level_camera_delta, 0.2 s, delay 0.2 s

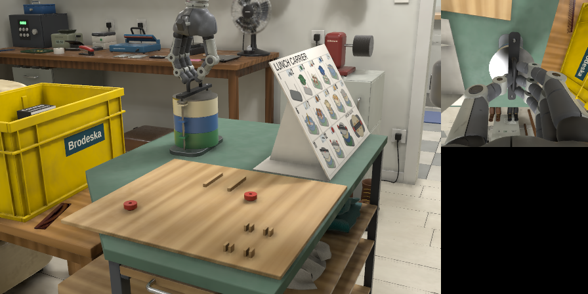R -76 208 1332, -8 100 4, -91 -9 42, 4, tips 0 -15 176, 30 12 178, 0 12 178, -30 12 178. Base. Camera 415, -1 30 95, 100 2 0

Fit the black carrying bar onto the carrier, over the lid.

R499508501500500500496t500518492i500491496m500488495r500491496 B500500500
